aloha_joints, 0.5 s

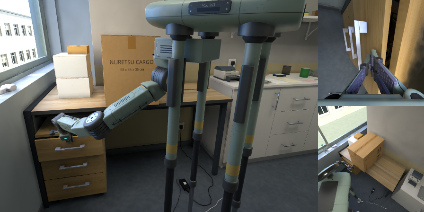R joints -62 59 90 70 -83 -51 131, 856 132 549, 43 -38 -82, 61 -55 57, 0. Torso joints 598. Base. Camera -234 762 1194, 51 -79 -33, -83 -55 2
[-1.089, 1.035, 1.578, 1.221, -1.457, -0.892, 2.291, 0.00, 0.598, 0.000, 0.000, 0.000]

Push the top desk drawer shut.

[-1.027, 1.036, 1.555, 1.175, -1.457, -0.881, 2.285, 0.00, 0.598, 0.000, 0.000, 0.000]
